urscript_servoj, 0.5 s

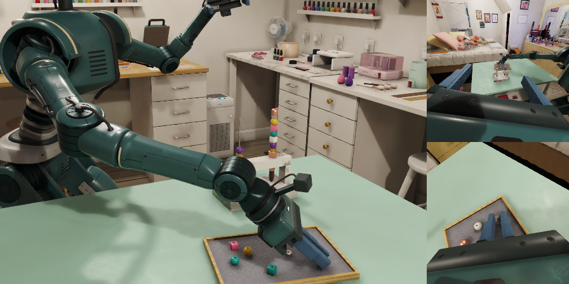R joints 61 50 -63 45 -94 34 -15, 681 -520 27, 74 0 -68, -1 -100 -2, 13. L joints 48 55 1 94 -51 82 -49, 450 288 421, 27 -96 -10, -94 -24 -22, 110. Torso joints 303. Base. Camera 569 -1219 470, -11 94 -32, 99 11 0
servoj([1.0659, 0.8808, -1.0945, 0.7812, -1.6368, 0.5878, -0.2586]) # right
rq_move(224) # right
servoj([0.8439, 0.9631, 0.0143, 1.6323, -0.8879, 1.4375, -0.8614]) # left
rq_move(0) # left
set_torso([0.303])
set_base([0.000, 0.000, 0.0000])

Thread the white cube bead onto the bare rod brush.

servoj([1.1205, 1.0354, -1.1315, 1.0926, -1.7575, 0.6779, -0.0238]) # right
rq_move(233) # right
set_base([0.000, 0.000, 0.0001])
